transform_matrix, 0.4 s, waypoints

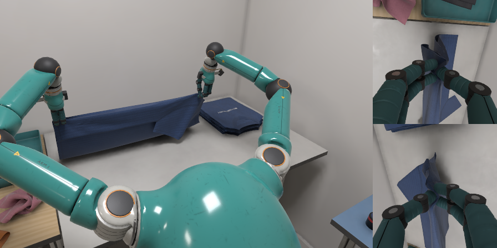R 638 -284 1060, 37 2 -93, -93 -6 -37, 0, tips 0 -6 145, 12 6 146, -12 7 146. L 605 329 1059, 36 2 -93, 93 7 36, 0, tips 0 10 145, 12 -4 146, -12 -4 146. Base. Camera -372 286 1531, 79 -39 -48, -43 -90 3
right matrix: 0.066 -0.927 0.369 0.638 -0.998 -0.061 0.023 -0.284 0.001 -0.370 -0.929 1.060; gripper: 0.000; thumb: 0.000 -0.006 0.145; index: 0.012 0.006 0.146; middle: -0.012 0.007 0.146
left matrix: -0.071 0.932 0.355 0.605 0.997 0.068 0.021 0.329 -0.005 0.356 -0.935 1.059; gripper: 0.000; thumb: 0.000 0.010 0.145; index: 0.012 -0.004 0.146; middle: -0.012 -0.004 0.146
base: 0.000 0.000 0.000

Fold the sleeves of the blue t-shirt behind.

right matrix: 0.066 -0.938 0.341 0.605 -0.998 -0.062 0.023 -0.285 -0.001 -0.342 -0.940 1.035; thumb: 0.000 0.023 0.125; index: 0.012 -0.018 0.133; middle: -0.012 -0.016 0.133
left matrix: -0.070 0.945 0.319 0.572 0.998 0.068 0.019 0.327 -0.004 0.319 -0.948 1.034; thumb: 0.000 -0.020 0.125; index: 0.012 0.020 0.132; middle: -0.012 0.020 0.132
